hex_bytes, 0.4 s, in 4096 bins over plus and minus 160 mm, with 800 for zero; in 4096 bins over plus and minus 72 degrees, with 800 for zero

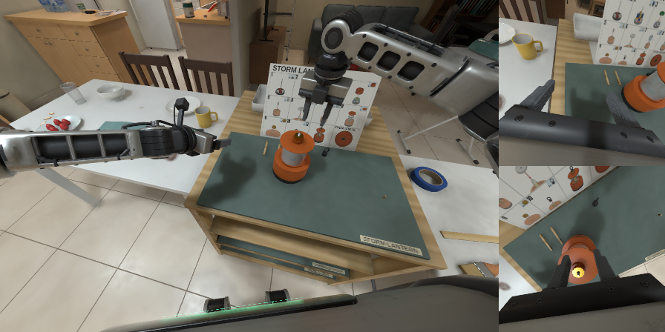R 195 298 425, 6 100 6, 85 -2 -52, 43. L -115 358 411, 37 57 73, 89 0 -45, 97. Base. Head -6 51. Camera 1327, 0 78 63, 100 0 0

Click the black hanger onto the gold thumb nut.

A449B1B607BE8A29A2A2F8008008008008008001E5800800800800800
